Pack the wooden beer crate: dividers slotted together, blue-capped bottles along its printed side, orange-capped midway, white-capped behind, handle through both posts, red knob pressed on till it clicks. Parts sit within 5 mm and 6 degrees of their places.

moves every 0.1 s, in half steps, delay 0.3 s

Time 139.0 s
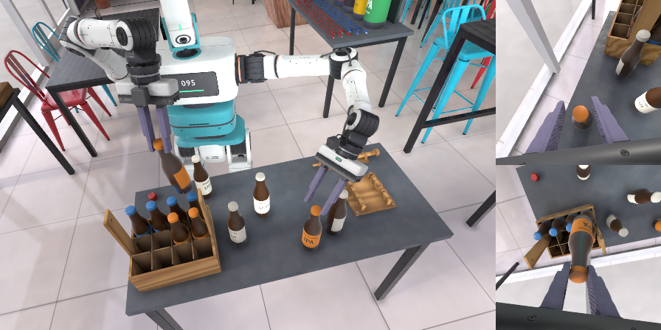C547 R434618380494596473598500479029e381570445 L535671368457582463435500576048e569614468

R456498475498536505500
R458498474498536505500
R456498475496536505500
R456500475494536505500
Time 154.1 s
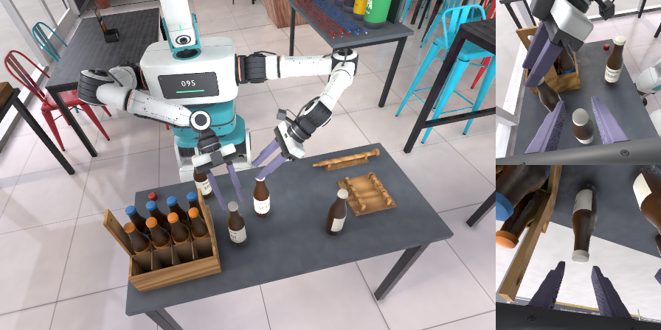C547 R476674374531571437590500544048e386598425 L493671406431571487481500598048e574622482

R500514500
R500506500
hold
hold
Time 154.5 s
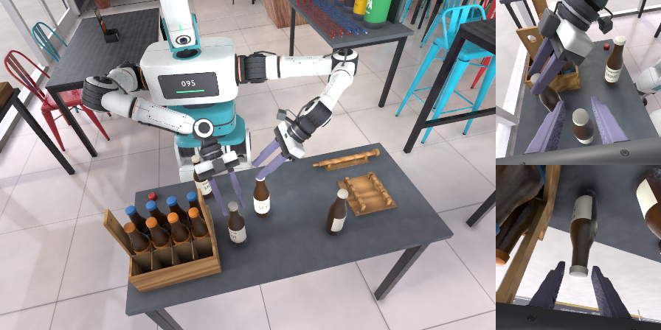C547 R476681374531571436590500544048e387602424 L493671406431571487481500598048e574622482

R500500500500500500460
R500500500500500500460
R500500500500500500460
hold
R500500500500500500460
hold
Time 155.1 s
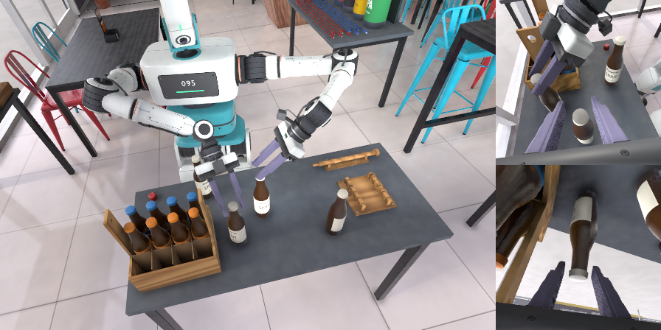C547 R476682374531571436590500544048e387603424 L493671406431571487481500598048e574622482

R500494500
R500472500e496480506
R500446496e492466511
R497424472e486466512
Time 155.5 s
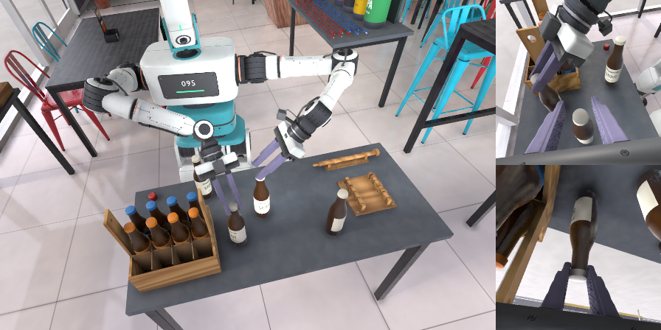C547 R476682374531571436590500544029e387603424 L493671406431571487481500598048e574622482

R493418450e482476509
R488420432e482486505
R483426428e486490503
R474428428
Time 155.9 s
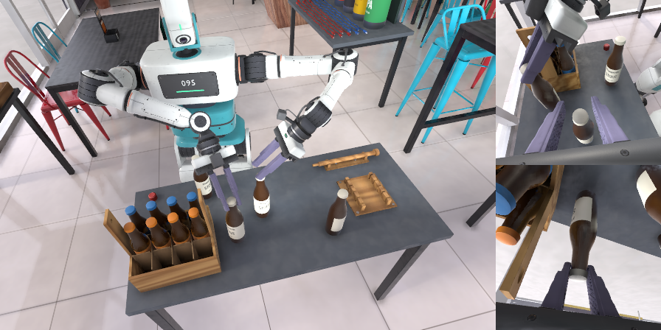C547 R475671371531572437590500544029e386597425 L493671406431571487481500598048e574622482

R465432430
R449446434
R433458442
R417468464
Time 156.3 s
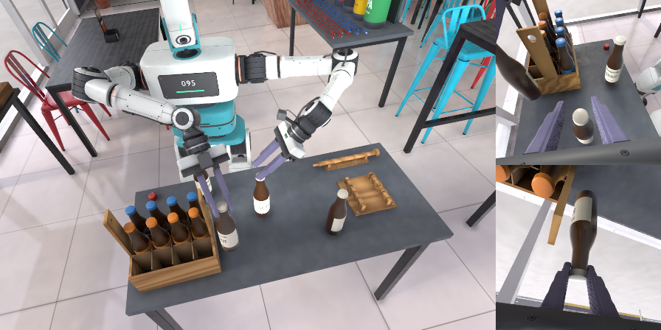C547 R471655355531571437590500544029e382595426 L493671406431571487481500598048e574622482

R407474485499500498500
R403480504
R408486518e414486526
R425498525
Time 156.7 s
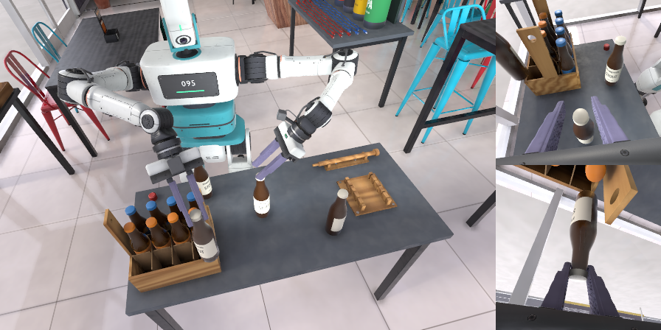C547 R455647345531571437590500544029e372596426 L493671405431571487481500598048e574622482

R443508525
R469522514
R491526505
R501516502
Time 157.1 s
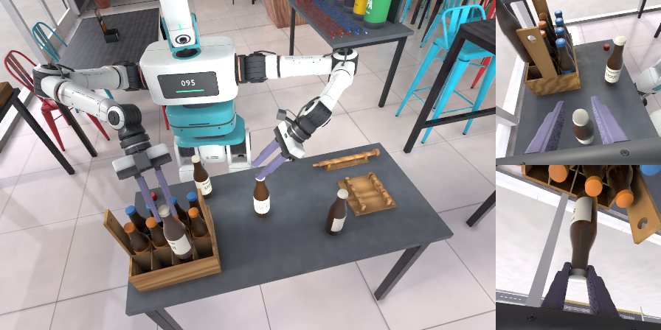C547 R436646348532570436590500544029e353594431 L493671406431571487481500598048e574621482

R501502502
R501496502
hold
hold
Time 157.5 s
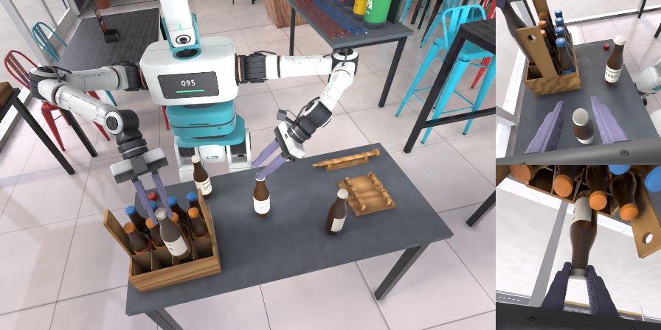C547 R434651349531571437590500544029e349596432 L493671406431571487481500598048e574622482

hold
hold
R499494503
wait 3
R502512499 L500516500
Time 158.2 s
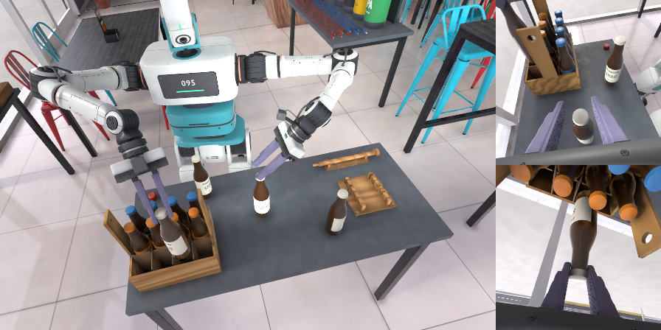C547 R434650349531571437590500544029e349596432 L493671406431571487481500598048e574622482

R502528499 L500530500
R501542502 L502536499
R501550502 L500536500
R499566503e504522489 L500532500
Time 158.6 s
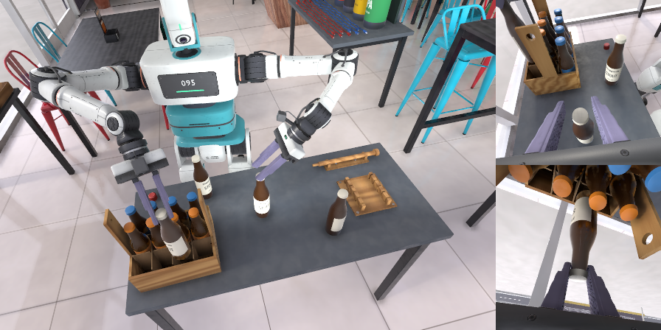C547 R434652349531571437590500544029e349596432 L493673406431571487481500598048e574622481

R499578503e507526487 L501526502
R499574503 L503516501
R499562503
R499546503
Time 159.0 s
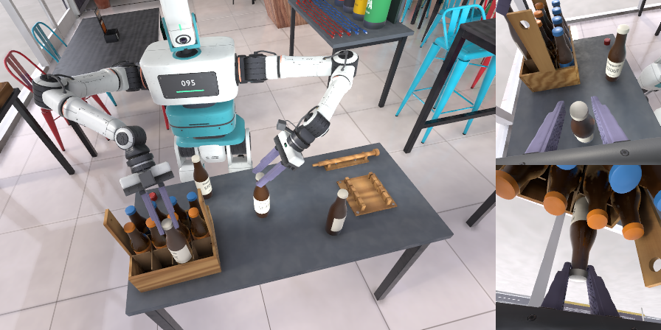C547 R434666349532570436590500544029e350601429 L493681405431571487481500598048e574623481

R499532503
R499514503
hold
hold
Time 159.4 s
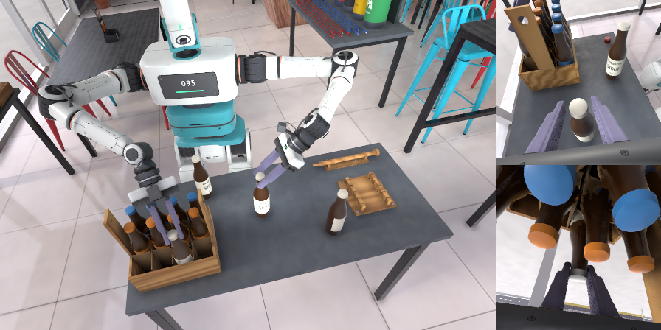C547 R434679349532571436590500544029e350608427 L494682405431571487481500598048e574623481

hold
R500502500500500500519 L498500501500500500460
L498500501500500500460
L500500500500500500460
hold
L500500500500500500460
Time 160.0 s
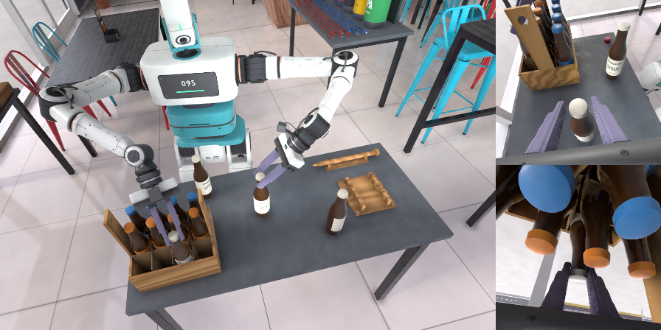C547 R434680349531570436590500544029e350609426 L494682406431571487481500598048e574623481

L500500500500500500471
hold
hold
R499486503 L500484500
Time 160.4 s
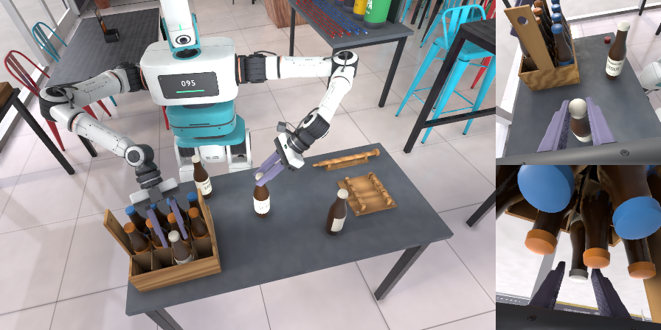C547 R434680349531570436590500544048e350609426 L494682406431571487481500598029e574623481

R497460504 L500456500
R484446522504506500500e487460518 L487424497
R464452552511512499500e472456528 L470404498498498501500
R450466579513518500500e460460536 L450402499499496503500
R448480592516522501500e462466535 L437408496499496503500
